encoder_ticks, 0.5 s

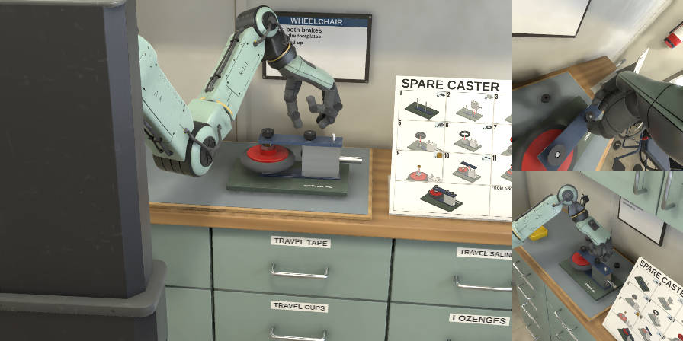R joints 21 33 89 -29 -97 43, 660 -312 1064, 0 0 -100, 29 -96 0, 34, tips 20 29 149, 31 83 150, 8 82 150, -13 48 79. Torso joints 748. Base. Camera -1099 -354 1788, 90 8 -43, 9 -100 0
2285,2424,3065,1721,947,2532,34,20,29,149,31,83,150,8,82,150,-13,48,79,748,0,0,2048

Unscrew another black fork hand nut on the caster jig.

2285,2418,3051,1721,961,2544,34,20,29,149,30,83,149,8,82,150,-13,48,79,748,0,0,2048
